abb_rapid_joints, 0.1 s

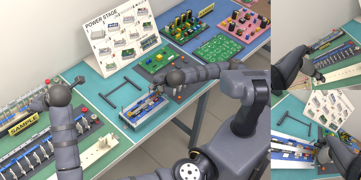R joints 65 32 -70 113 34 -101 83, 535 -113 77, 0 0 -100, 96 -29 0, 15, tips 16 32 124, 24 60 124, 3 63 125, -10 42 56, -22 42 51. L joints 98 67 -59 94 74 -97 30, 540 421 353, 0 0 -100, -99 -17 0, 96, tips 15 12 123, 21 -106 124, 4 -106 125, -13 -107 122, -28 -104 102. Torso joints 629. Base. Camera -208 688 1333, 49 -44 -75, -65 -76 1
T_ROB_R: MoveAbsJ [64.7,32.5,-70.4,113.2,34.3,-101.1,83.5], vmax, fine, tool0;
T_ROB_R: g_MoveTo 14.8;
T_ROB_R: Set_thumb [15.8,31.8,123.6];
T_ROB_R: Set_index [23.9,60.5,124.5];
T_ROB_R: Set_middle [3.5,62.6,125.4];
T_ROB_R: Set_ring [-9.9,42.5,56.0];
T_ROB_R: Set_little [-21.9,41.9,50.7];
T_ROB_L: MoveAbsJ [97.6,66.8,-58.8,93.6,73.8,-97.1,30.4], vmax, fine, tool0;
T_ROB_L: g_MoveTo 96.0;
T_ROB_L: Set_thumb [15.1,12.0,123.1];
T_ROB_L: Set_index [21.1,-105.7,124.2];
T_ROB_L: Set_middle [4.0,-106.2,125.3];
T_ROB_L: Set_ring [-12.5,-106.9,121.5];
T_ROB_L: Set_little [-28.1,-104.4,102.2];
Set_torso [629.1];
Set_base [0.0,0.0,0.0];

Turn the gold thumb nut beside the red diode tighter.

T_ROB_R: MoveAbsJ [65.3,30.9,-70.9,112.2,34.1,-105.3,88.7], vmax, fine, tool0;
T_ROB_R: g_MoveTo 0.4;
T_ROB_R: Set_thumb [18.1,61.8,109.7];
T_ROB_R: Set_index [21.7,47.2,119.0];
T_ROB_R: Set_middle [4.7,44.4,116.6];
T_ROB_R: Set_ring [-10.0,42.8,55.6];
T_ROB_R: Set_little [-21.6,42.1,50.4];
T_ROB_L: MoveAbsJ [97.8,66.7,-58.7,93.5,73.8,-97.3,30.4], vmax, fine, tool0;
Set_torso [628.2];
